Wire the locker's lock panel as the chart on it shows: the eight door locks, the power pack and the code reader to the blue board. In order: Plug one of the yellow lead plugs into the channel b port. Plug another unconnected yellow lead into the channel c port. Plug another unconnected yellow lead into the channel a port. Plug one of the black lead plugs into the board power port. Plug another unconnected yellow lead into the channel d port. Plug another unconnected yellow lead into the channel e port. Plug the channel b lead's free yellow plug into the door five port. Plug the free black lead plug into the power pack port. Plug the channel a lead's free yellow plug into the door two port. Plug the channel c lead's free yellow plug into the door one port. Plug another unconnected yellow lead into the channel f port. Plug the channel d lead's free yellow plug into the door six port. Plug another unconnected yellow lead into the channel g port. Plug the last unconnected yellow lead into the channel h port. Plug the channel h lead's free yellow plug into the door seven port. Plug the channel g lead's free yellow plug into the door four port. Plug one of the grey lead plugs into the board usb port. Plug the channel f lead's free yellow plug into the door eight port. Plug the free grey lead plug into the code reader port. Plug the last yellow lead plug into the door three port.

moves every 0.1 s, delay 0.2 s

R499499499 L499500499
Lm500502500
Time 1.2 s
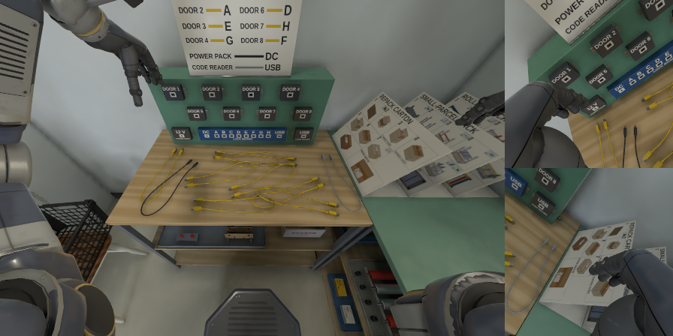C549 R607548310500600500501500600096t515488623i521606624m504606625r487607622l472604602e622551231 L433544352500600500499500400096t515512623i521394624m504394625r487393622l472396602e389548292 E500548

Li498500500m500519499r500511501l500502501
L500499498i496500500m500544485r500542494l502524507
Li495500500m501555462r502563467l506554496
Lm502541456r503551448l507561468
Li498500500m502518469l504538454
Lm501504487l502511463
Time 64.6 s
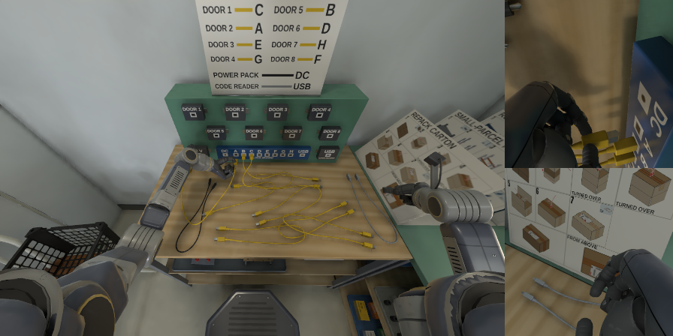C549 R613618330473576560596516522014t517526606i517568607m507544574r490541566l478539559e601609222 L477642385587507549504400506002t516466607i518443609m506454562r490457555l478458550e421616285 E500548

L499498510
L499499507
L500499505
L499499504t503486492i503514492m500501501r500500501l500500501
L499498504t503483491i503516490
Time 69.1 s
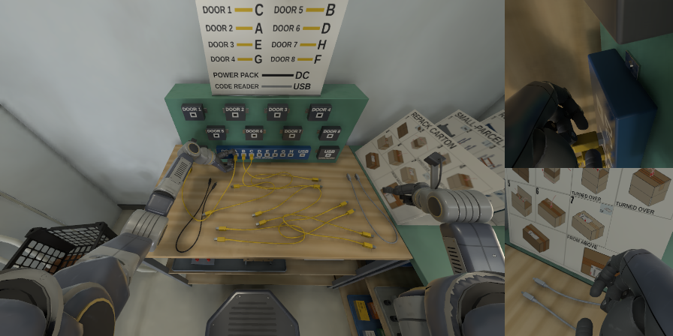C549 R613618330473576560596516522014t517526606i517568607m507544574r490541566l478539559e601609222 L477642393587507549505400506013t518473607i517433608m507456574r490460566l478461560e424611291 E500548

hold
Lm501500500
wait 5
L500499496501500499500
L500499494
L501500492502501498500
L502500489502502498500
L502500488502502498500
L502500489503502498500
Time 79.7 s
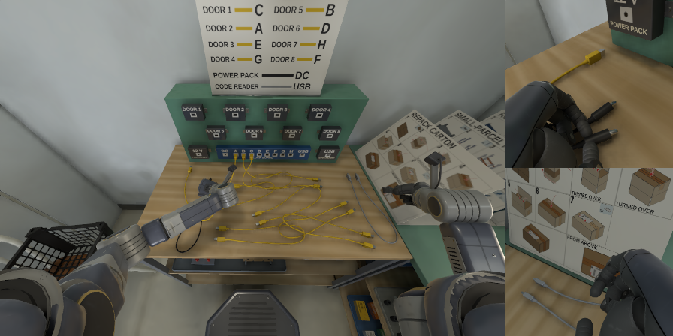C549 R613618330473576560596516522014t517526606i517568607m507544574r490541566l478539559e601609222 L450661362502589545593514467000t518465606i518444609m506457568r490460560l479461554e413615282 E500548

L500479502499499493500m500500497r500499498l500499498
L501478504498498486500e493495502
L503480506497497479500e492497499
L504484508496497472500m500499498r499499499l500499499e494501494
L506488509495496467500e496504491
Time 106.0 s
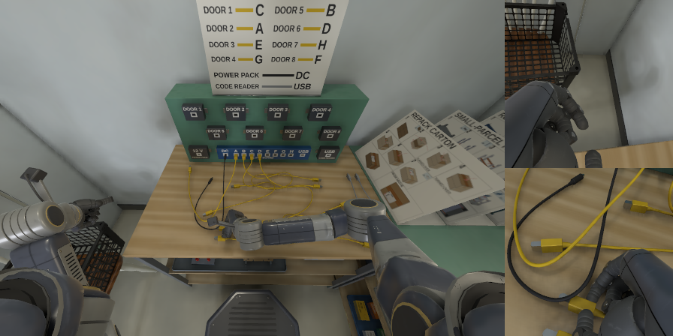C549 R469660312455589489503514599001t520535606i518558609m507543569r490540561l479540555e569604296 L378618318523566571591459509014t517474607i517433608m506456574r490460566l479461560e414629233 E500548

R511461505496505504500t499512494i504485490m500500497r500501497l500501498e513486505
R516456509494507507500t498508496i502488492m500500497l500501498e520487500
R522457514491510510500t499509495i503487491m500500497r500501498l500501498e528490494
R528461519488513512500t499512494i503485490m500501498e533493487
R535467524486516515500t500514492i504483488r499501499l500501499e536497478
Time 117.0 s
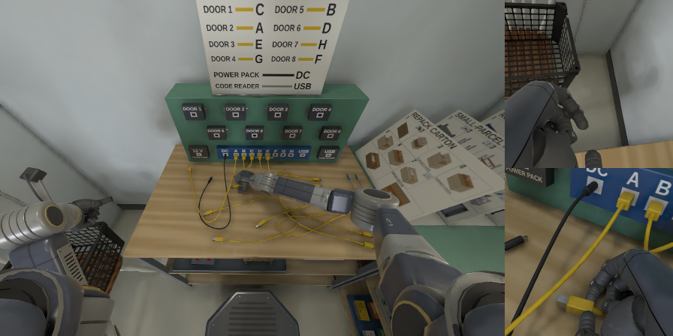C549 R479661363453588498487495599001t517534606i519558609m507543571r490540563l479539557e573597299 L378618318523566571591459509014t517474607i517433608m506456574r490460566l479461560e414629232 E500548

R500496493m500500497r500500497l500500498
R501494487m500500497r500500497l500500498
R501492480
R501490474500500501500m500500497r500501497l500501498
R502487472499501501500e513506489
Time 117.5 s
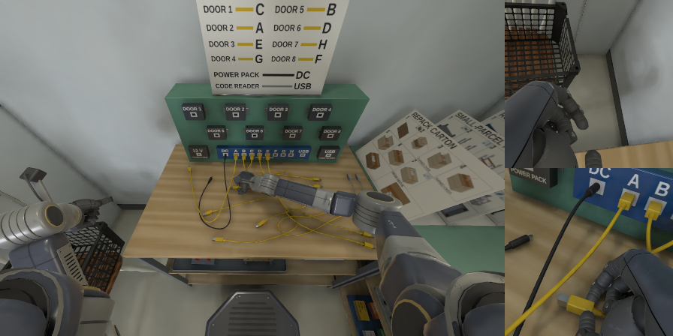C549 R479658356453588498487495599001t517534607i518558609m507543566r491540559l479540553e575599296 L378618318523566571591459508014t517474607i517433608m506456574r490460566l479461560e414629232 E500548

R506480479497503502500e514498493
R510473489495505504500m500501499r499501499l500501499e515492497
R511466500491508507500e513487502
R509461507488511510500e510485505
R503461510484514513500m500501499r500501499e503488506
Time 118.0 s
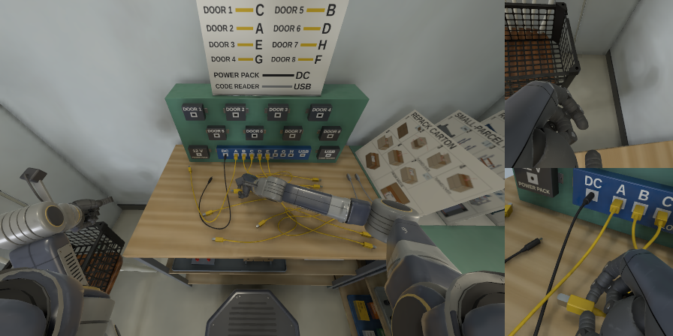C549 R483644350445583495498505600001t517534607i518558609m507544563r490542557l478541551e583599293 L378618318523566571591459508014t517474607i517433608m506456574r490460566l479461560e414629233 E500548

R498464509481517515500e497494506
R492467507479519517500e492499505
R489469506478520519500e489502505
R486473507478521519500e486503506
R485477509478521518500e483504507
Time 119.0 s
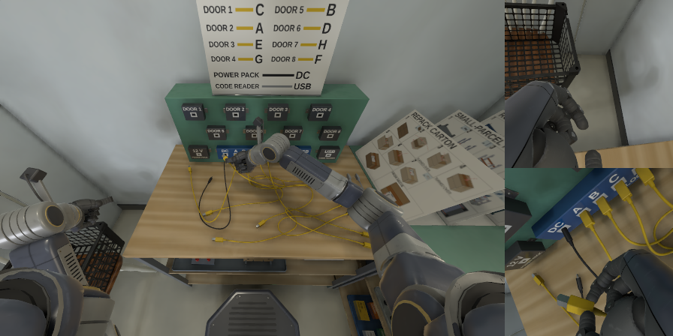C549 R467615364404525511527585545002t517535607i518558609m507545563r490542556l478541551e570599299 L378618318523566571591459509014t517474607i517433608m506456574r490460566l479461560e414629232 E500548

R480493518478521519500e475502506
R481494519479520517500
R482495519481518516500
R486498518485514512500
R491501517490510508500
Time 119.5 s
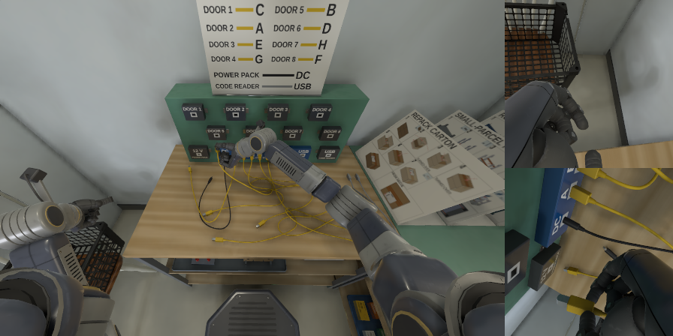C549 R457612376409504541505600501002t517535607i518558609m507545563r490542556l478541551e557599302 L378618317523566571591459509014t517474607i517433608m506456574r490460566l479461560e414629232 E500548

R497502513495506505500
R500502509
R501502504
R501500500500500500500
hold
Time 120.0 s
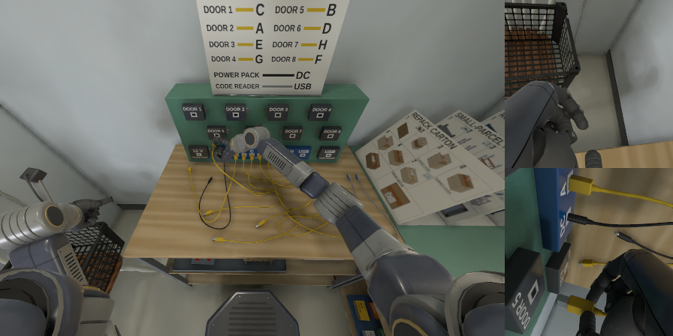C549 R455613382412502547499600494002t517535607i518558609m507545563r490542556l478541551e551598303 L378618317523566571591459509014t517474607i517433608m506456574r490460566l479461560e414629232 E500548

hold
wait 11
R502499502501501499500
R502498506502502498500
R501498510503502498500
R501498513502502498500
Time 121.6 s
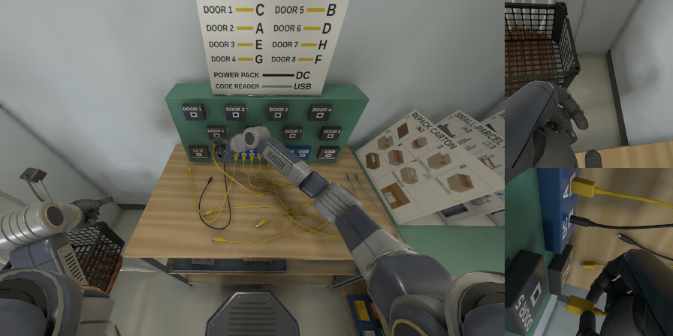C549 R455613384413503549501600496002t517535607i518558609m507545563r490542556l478541551e551597304 L378618317523566571591459509014t517474607i517433608m506456574r490460566l479461560e414629232 E500548

R502498512501502499500
R502499510
R501499507
R502498505
hold
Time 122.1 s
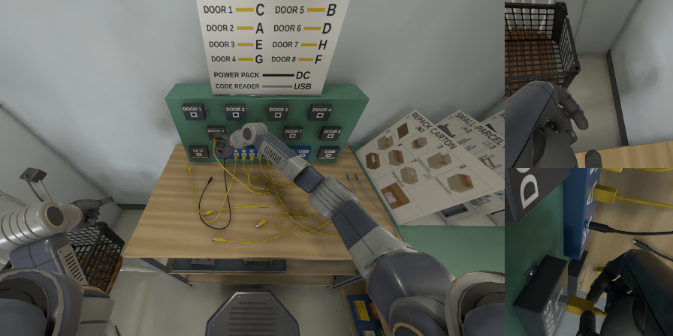C549 R455613390414503550502600497002t517535607i518558609m507545563r490542556l478541551e547594306 L378618318523566571591459508014t517474607i517433608m506456574r490460566l479461560e414629233 E500548

R502499503
hold
R502498501
hold
R502497503
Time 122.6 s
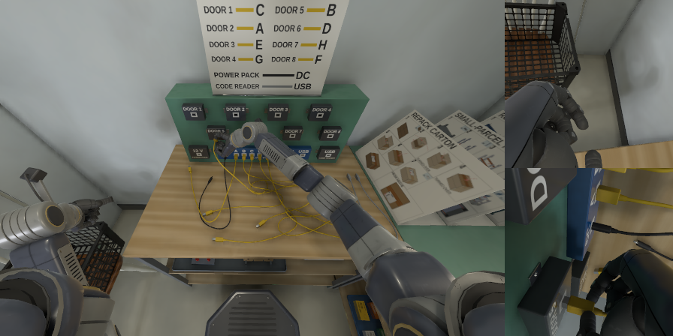C549 R455613390414503550502600497002t516535607i518558609m507545563r490542556l478541551e547594306 L378618318523566571591459508014t517474607i517433608m506456574r490460566l479461560e414629233 E500548

R503497505
R503496506
R503496508
R503497509
R504497510
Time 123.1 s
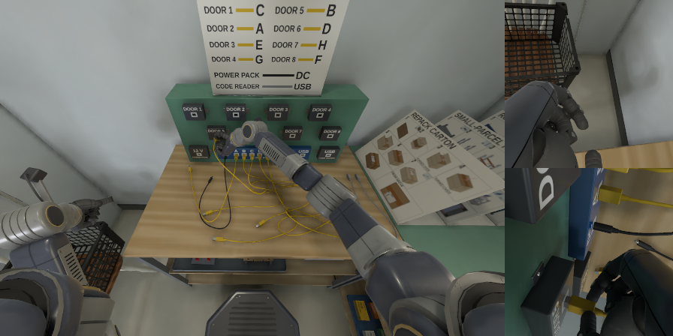C549 R455613392413504550502600497001t515535606i518558609m507545563r490542556l478541551e546593307 L378618318523566571591459508014t517474607i517433608m506456574r490460566l479461560e414629233 E500548

R504496510
R503496507
R503496507
R503497507
R503497505
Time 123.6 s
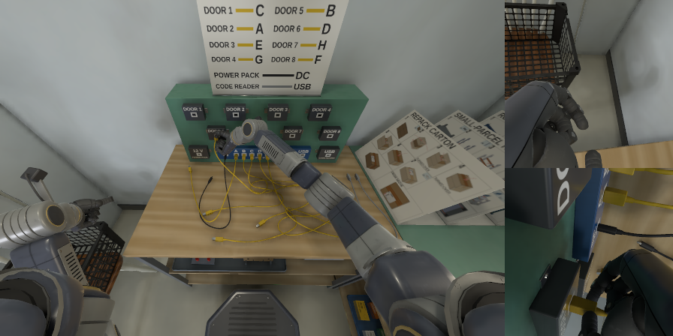C548 R455613393413504550502600497001t515535606i518558609m507545563r490542556l478541551e544592307 L378618318523566571591459508014t517474607i517433608m506456574r490460566l479461560e414629233 E500548

R502498503
hold
hold
R502498503
hold
Rr500501500e502496502
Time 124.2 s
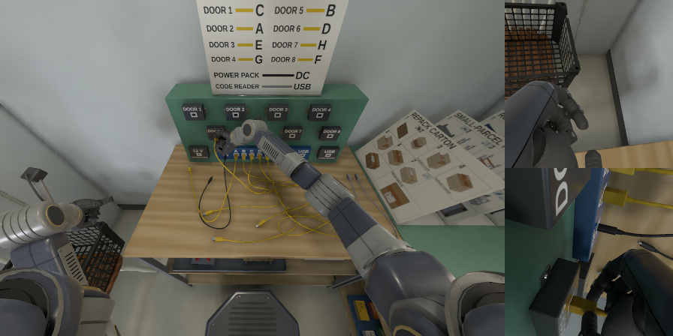C549 R455613393414503550502600497002t515535606i518558609m507545563r490542556l478541551e545593307 L378618318523566571591459508014t517474607i517433608m506456574r490460566l479461560e414629233 E500548

R502498501t505515492i504484488m500499503r500500501l500500501
R502498500t503502497i501498495m500498507r500498506l501498505
R502498500t502493501i499508498m500499507r500498505
Rt502492500i499510499m500500506r500499508l500498507
Rt501490501i499510500m500500505l500499505
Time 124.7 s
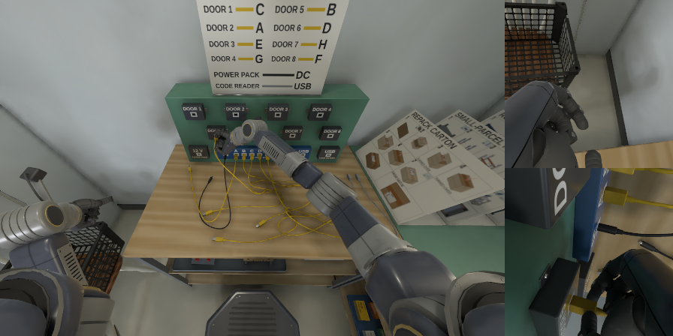C549 R456612393414503551502600497006t517532606i518562607m507543569r490541561l479539556e546592306 L378618318523566571591459508014t517474607i517433608m506456574r490460566l479461560e414629232 E500548

Rt500495500i499504500m500500504r500500504l500500504
Rt500499500
hold
Ri500499500
R501500497
hold
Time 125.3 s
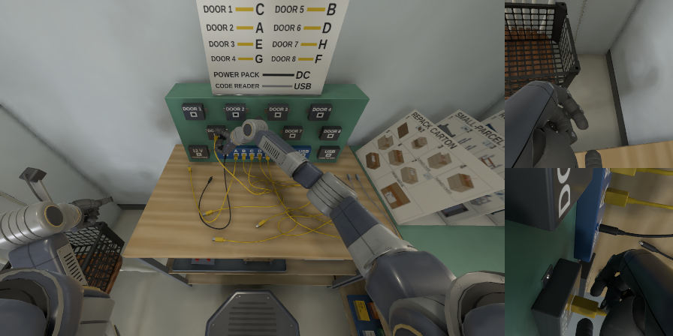C549 R456612393414503550502600497015t517526606i517568607m507543574r490540566l479539560e546592307 L378618317523566571591459509014t517474607i517433608m506456574r490460566l479461560e414629232 E500548

R501499498
hold
hold
R504499495 L507501504499501501500t500498499i500502499e505503506
R508499490l501500499 L515504509499502503500t500493498i501506498m500500498r500500498l500500498e511505511
R516498484501499499500 L527507517498504505500t500497499i500503499m500501500r499500500l500500499e512505510
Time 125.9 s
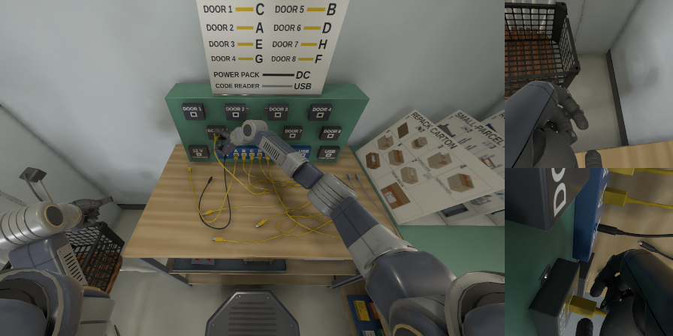C549 R456612392414503550502600497014t517526606i517568607m507543574r490540566l479539560e547593306 L379618318523567571591459508013t517473606i517433608m506456574r490460566l479461560e415629233 E500548

R525497479501499498500l500500499 L537510524496505506500t501493498i501507498m500500498r500500498l500499498e507503510
R535496475502499497500t500502500i500498500r500500499l500500499 L545513530496506508500t500502501i499498501m500500502r500500501l500500501e502501512
R543495474503498494500t500500501i500500501r500499500 L551516535495508509500e496499516
R551494475504497492500r500499500l500500501 L553517537495508509500i499496502e489495523
R556494477504496490500r500500501l500500501 L553516537495508509500e484492530
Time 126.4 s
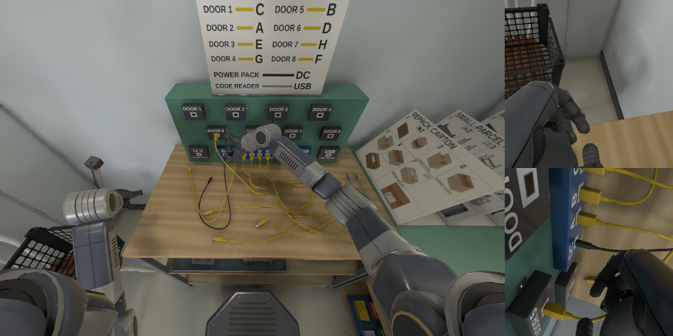C549 R471611380413507549508600501013t517527606i517567607m507543574r490540566l479539559e564600300 L400625333522575563596472500008t518469606i518436607m506456574r490460565l478461559e418631240 E500548

R558494478504496489500 L553516536495509509500e484490538
R558494478505496489500 L553516536495509509500e488487545
R558495478505495488500 L554517536495508508500e495484551
R559495478505495488500 L553516536496508508500e504482553
R559495478506495487500 L549518534496508508500e511483548
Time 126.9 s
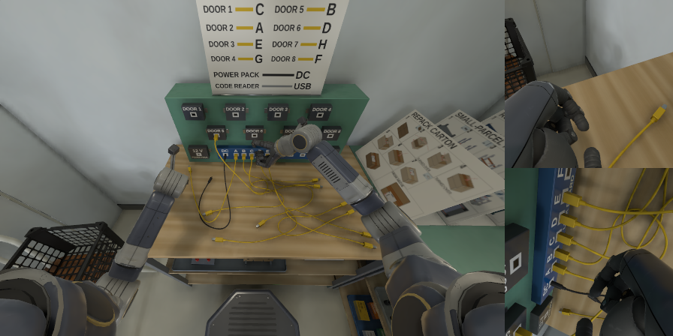C549 R505608367413522544530595512014t517526607i517568608m507543574r490540567l479539560e585602288 L432637355516585551598490486010t517471606i517435608m506456574r490460566l478461560e411624262 E500548

R558495478506495487500 L543520531496508507500e516485542
R558496478506495486500 L531521524497506505500e516489530
R558497477506495486500 L518520517498504504500
R557498477506495485500e523496465 L507517509
R556499477506494484500e521495464 L500513503499501500500
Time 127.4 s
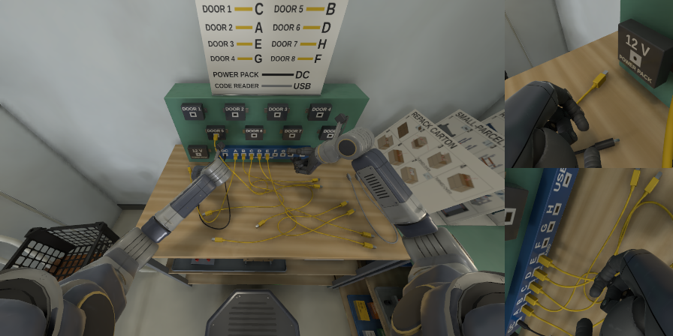C549 R534607355416537540549584524014t517526607i517568608m507543574r490540567l479539560e601602270 L449647368511589545597500476010t517471606i517435608m506456574r490460566l478461560e418617282 E500548

R556500477507494483500e518496462
R556501477508494483500e514498460 L498502499
R556503477508494482500e511499458
R555505477508493480500e506501456
R553508477509492477500e501503454
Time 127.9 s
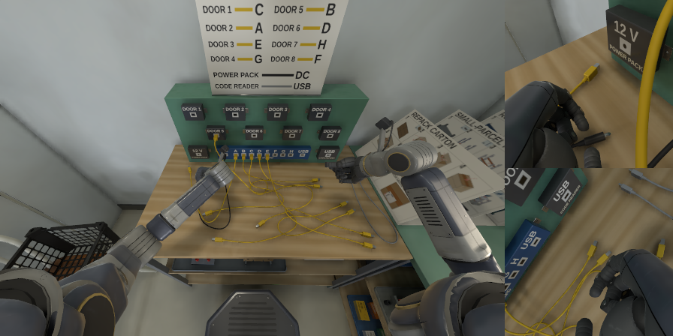C549 R566609343427557538569560541014t517526607i517568608m507543574r490540567l479539560e610601248 L449651369511589544597500475010t517471606i517435608m506456574r490460566l478461560e419617282 E500548

R551511477511492476500e494506452
R545513479510493477500e489509455
R536513482509493479500r500500499e485510462
R525510487507495484500e486508472
R515507492505497489500
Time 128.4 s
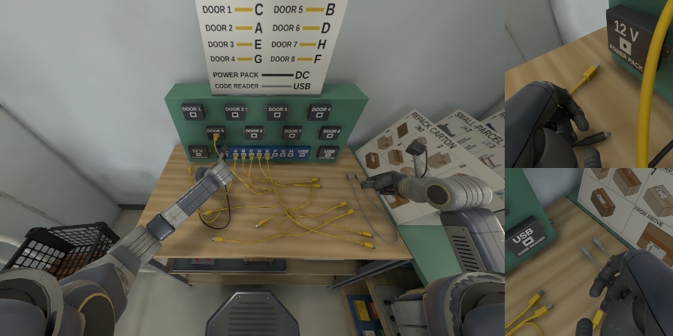C549 R594616332450576542579519559014t517526607i517568608m507543574r490540567l479539560e605605223 L449651370511589544597500475010t517471606i517435608m506456574r490460566l478461560e419617282 E500548

R507504496502498494500
hold
hold
hold
hold
hold
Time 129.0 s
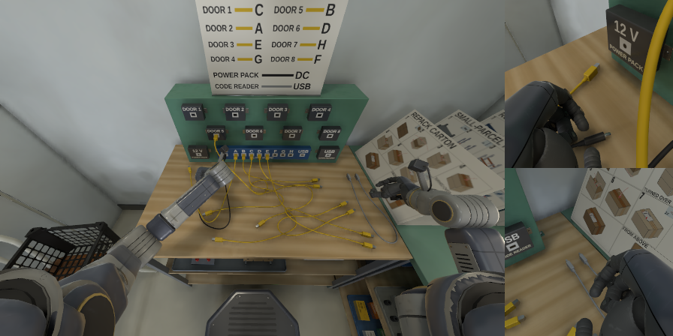C549 R598619330457579543578509562014t517526607i517568608m507543574r490540566l479539560e602606218 L449651370511589544597500475010t517471606i517435608m506456574r490460566l478461560e419617282 E500548

R498498500 L500499500
hold
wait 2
L496503499
L493507500500501500500
L490512502
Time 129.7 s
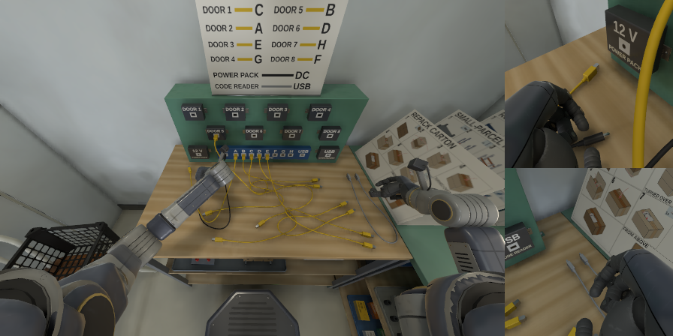C549 R598618330457579543578509562014t517526607i517568608m507543574r490540566l479539560e603606218 L448651370511589544597500475010t517471606i517435608m506456574r490460566l478461560e419617282 E500548

L488515502
L492517501500501500500
L496516500
L498511499
L498507499t500496500i500504500
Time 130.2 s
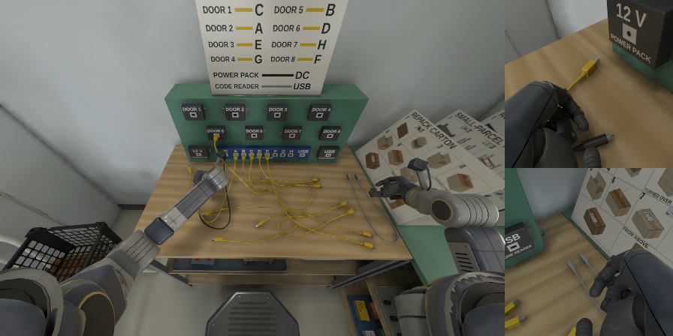C549 R598618330457579543578509562014t517526607i517568608m507543574r490540566l479539560e603606218 L444660371512590543596500474010t517471606i517435608m506456574r490460566l478461560e418619279 E500548

L499504499t500495500i501505500
Li501505500
Li501505500
Li500505500
Lt500499500i500505500
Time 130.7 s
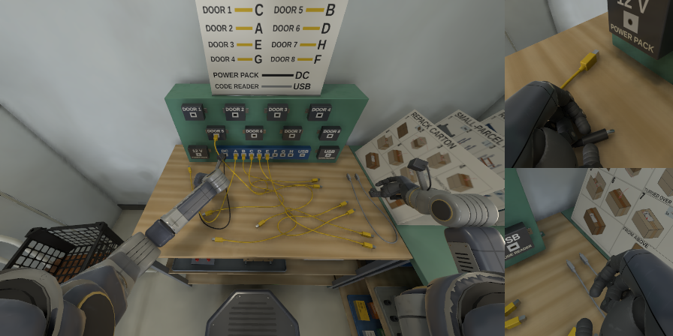C549 R598618330457579543578509562014t517526607i517568608m507543574r490540566l479539560e603606218 L444662371512589543596500474002t517466606i518440608m506456574r490460566l478461560e418620278 E500548

Lt500498500i500500499
Lt501498498i501504497m500500499
Lt502489494i503511493m500500497r500500498l501500498
Lt503483489i504518488r500500497
L499495500t502482489i502518488m500500497l501499497
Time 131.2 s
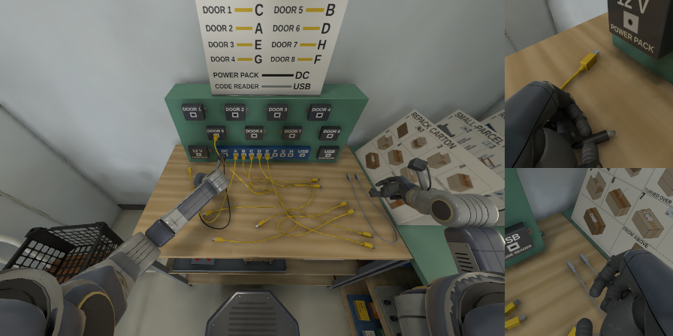C549 R598618330457579543578509562014t517526607i517568608m507543574r490540566l479539560e603606218 L444662371512589543596500474000t518465606i521444608m506456573r490460565l478461559e418620278 E500548

L499490500t501484491i498515491m500500497r500500497l501499497
L498484500500499497500t502489494i501511494m500500497r500500497e495496504
L496479500499498493500t502490494i502510495m500500497r500500497l500500498e493495504
L493478501498498486500i501510494m500500497r500500497l500500498e492496500
L491480502498497479500m500500497l500500498e491498497
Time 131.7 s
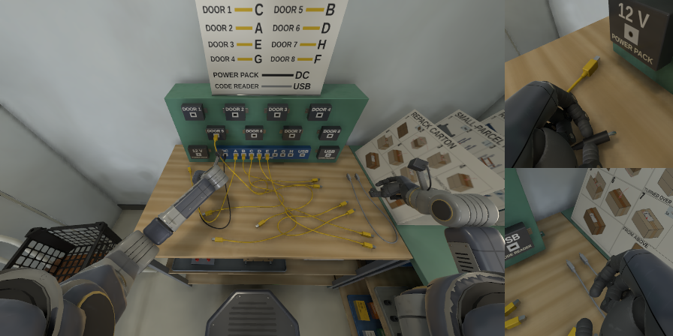C549 R598618330457579543578509562014t517526607i517568608m507543574r490540566l479539560e603606218 L444654371518589542597492476000t518465606i522444609m506456568r490460560l479460555e417618279 E500548

L487483504497495472500m500500497r500499497l500499498e491499495
L485487505496494467500e492500495
L485489505496494465500t501487493i502512493m500499497l500499498e493499495
L485490505497494465500t501488493i502511493r499499498e494499496
L486490504497494465500t502487493i502512493l500499499e495498498
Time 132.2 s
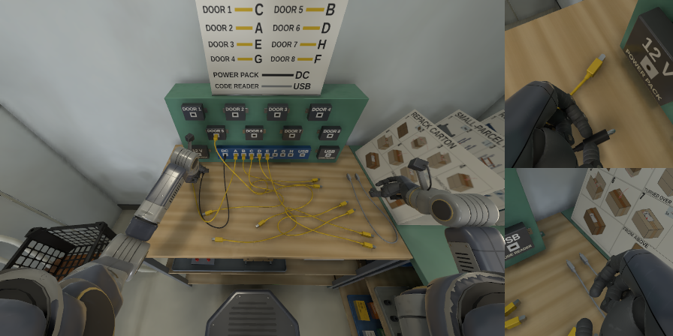C549 R598618330457579543578509562014t517526607i517568608m507543574r490540566l479539560e603606218 L438646374560568541578439487001t518466606i521444608m506456564r490459557l478459552e412618277 E500548

L487491504496494465500t502485492i500514491r500499499e496498501
L488493506497495467500t501492496i500507496r500498499e497496504
L490495509498495470500t502490495i502510494
L493498508498497479500t502487493i503513492r500499500
Lt503484491i504515490
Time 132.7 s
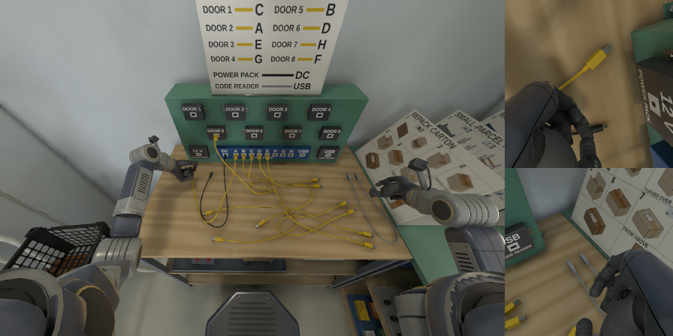C549 R598618330457579543578509562014t517526607i517568608m507543574r490540566l479539560e603606218 L433641379585525546529404498000t517460604i520450606m507455563r490457555l478458551e410617277 E500548

Lt503482489i504517487
L500499499500500500500t503481488i504518486
L501500499500500503500t503485490i503514489m500500501r500501501l500501501
L504501499501501509500t501498497i501500496m500501505r500501502l500500503
L508503499501502517500t500510501i498487500m500501510r500502505l501502507
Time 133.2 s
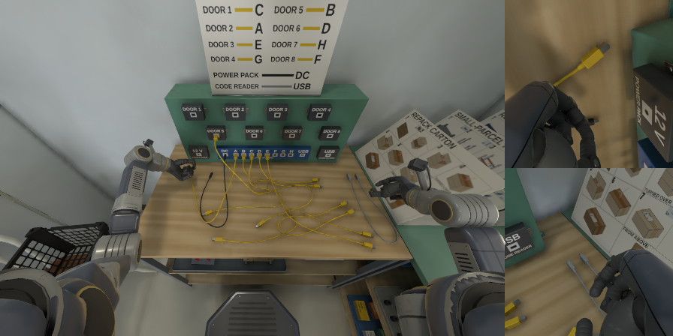C549 R598618330457579543578509562014t517526607i517568608m507543574r490540566l479539560e603606218 L433640379586524546527404499000t517459605i520450607m507455563r490457556l478458551e410616279 E500548

L512504498502502526500t500513502i498484501m500500508r500502509l501501504
L517505498502503534500t500513504m500500506
L521507498502504539500t500506501l500500502
L522508499503504541500m500500502e508494514
L522508499503504542500e511492518
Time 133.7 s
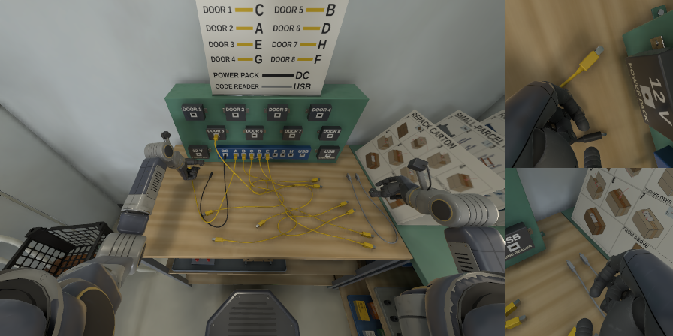C549 R598618330457579543578509562014t517526607i517568608m507543574r490540566l479539560e603606218 L440645379564563543572431493012t517472607i518434608m507456573r490460565l479460557e413616280 E500548

L520508499503503539500i500501500e515491520
L518508498503503534500t500499500l500501501e518492519
L513505499502502526500e517493516
L509503499502501517500e513495511
L504502499501501509500
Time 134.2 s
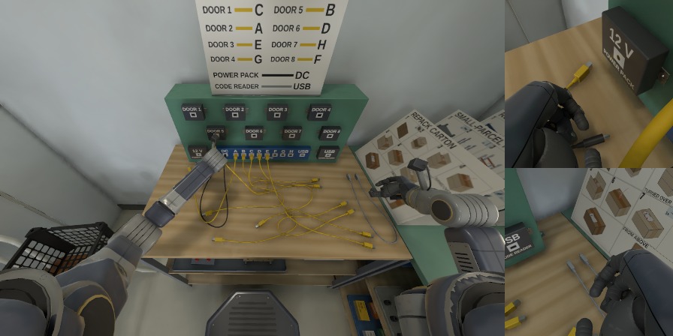C549 R598618330457579543578509562014t517526607i517568608m507543574r490540566l479539560e603606218 L448650378514588545599492485011t517472606i518435608m507456574r490460566l478461559e420612289 E500548

hold
Ll501500500
hold
hold
L497502499
